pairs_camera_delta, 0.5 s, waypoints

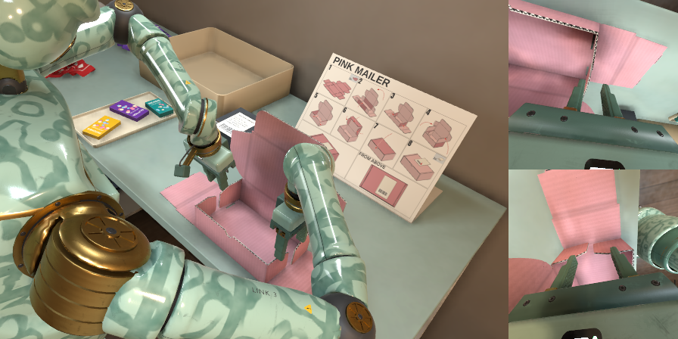R 76 155 870, -10 78 62, -67 41 -62, 62. L -86 25 981, 12 61 78, -72 -49 49, 30. Base. Camera 733, 10 -78 -62

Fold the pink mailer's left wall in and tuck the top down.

R: position x=-2 y=+8 z=+5 rotation rx=-0.3 ry=-0.1 rz=+0.1 grip=+1 | L: position x=-82 y=-29 z=+70 rotation rx=-11.0 ry=-8.0 rz=+7.7 grip=-27 | base forward=+0 left=+0 turn_left=+0.0
